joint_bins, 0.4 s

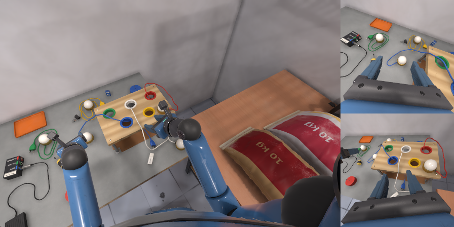R joints -22 -4 129 17 -75 163, 483 12 1131, 58 53 -61, 67 -74 0, 50. L joints 13 -14 124 -20 -61 -156, 481 375 1060, 66 45 -60, 57 -82 1, 78. Torso joints 818. Base. Head -8 55. Camera 102 -10 1733, 57 -8 -82, -14 -99 0

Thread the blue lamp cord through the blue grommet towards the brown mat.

128 128 128 128 128 128 134 130 121 163 132 98 118 212 128 128 128 128 128 128
